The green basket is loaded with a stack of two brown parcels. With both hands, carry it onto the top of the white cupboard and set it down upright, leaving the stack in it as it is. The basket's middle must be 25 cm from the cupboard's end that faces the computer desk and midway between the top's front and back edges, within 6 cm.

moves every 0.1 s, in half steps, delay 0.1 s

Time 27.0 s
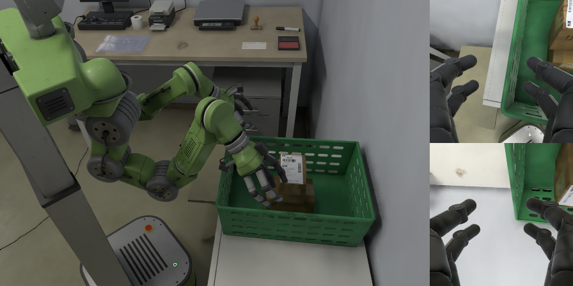C543 R524674387557575466529520594059t519462647i518538647m482538646r482462647e447692413 L510677462565575516501520402060t518538646i518462647m482462647r482537646e410672477

L492494500
hold
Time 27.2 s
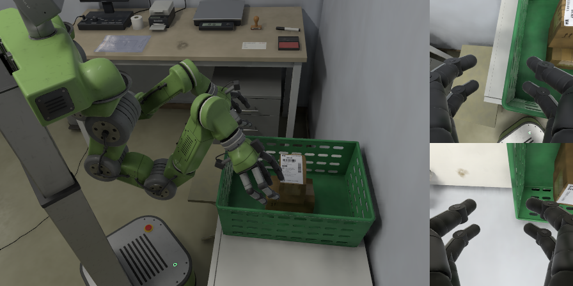C543 R523673387557575466529520594059t519462647i518538647m482538646r482462647e447691413 L509676462564575516501520402060t518538646i518462647m482462647r482537646e410672477

R498498501
hold
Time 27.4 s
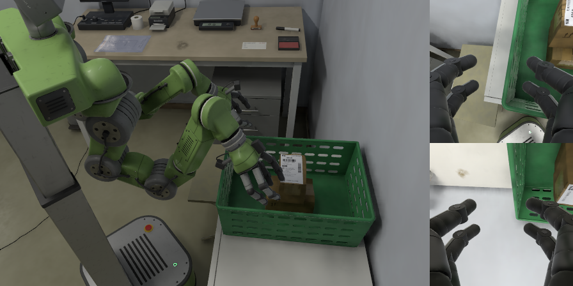C543 R523674387557575466529520594059t519462647i518538647m482538646r482462647e447691413 L509676462564575516501520402060t518538646i518462647m482462647r482537646e410672477

hold
R496498501 L496498501
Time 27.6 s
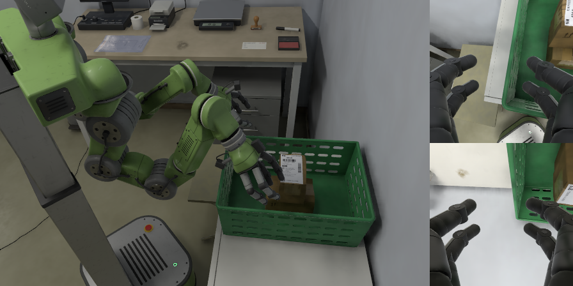C543 R523673387557575466529520594059t519462647i518538647m482538646r482462647e447691413 L509676462564575516501520402060t518538646i518462647m482462647r482537646e410672477

R495500503 L495498503
hold
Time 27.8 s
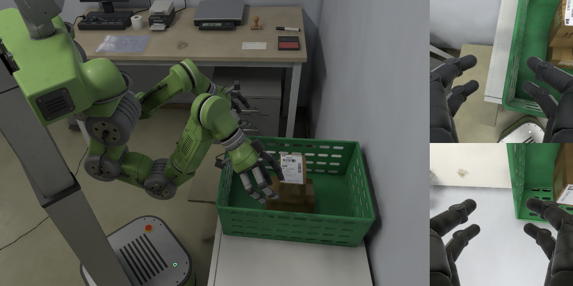C543 R523674387557575466529520594059t519462647i518538647m482538646r482462647e446691413 L509676463564575516501520402060t518538646i518462647m482462647r482537646e409672477

hold
R496498501
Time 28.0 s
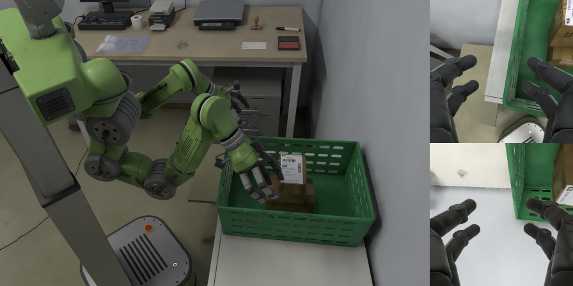C543 R523674387557575466529520594059t519462647i518538647m482538646r482462647e446691413 L509676463564575516501520402060t518538646i518462647m482462647r482537646e409672477

hold
hold
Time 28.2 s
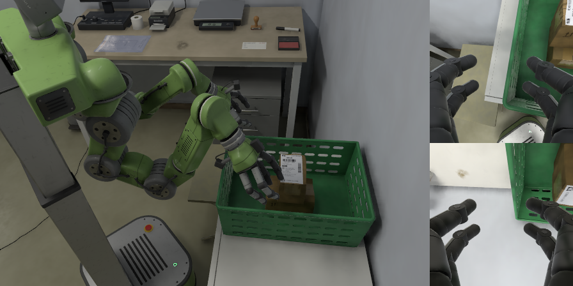C543 R523674387557575466529520594059t519462647i518538647m482538646r482462647e446691414 L509676463564575516501520402060t518538646i518462647m482462647r482537646e409672477

hold
hold
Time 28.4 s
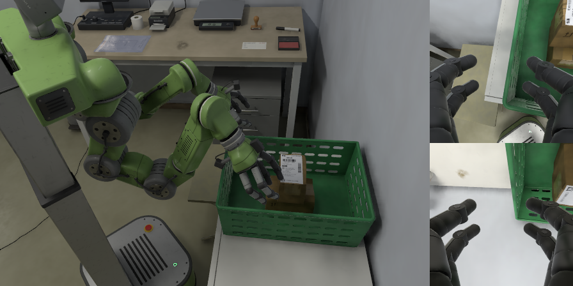C543 R523674387557575466529520594059t519462647i518538647m482538646r482462647e446691414 L509676463564575516501520402060t518538646i518462647m482462647r482537646e409672477

hold
hold
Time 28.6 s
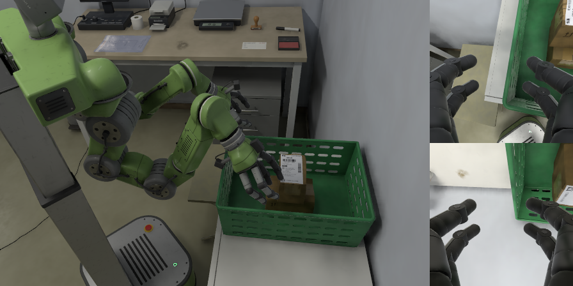C543 R523674387557575466529520594059t519462647i518538647m482538646r482462647e446691414 L509676463564575516501520402060t518538646i518462647m482462647r482537646e409672477

done
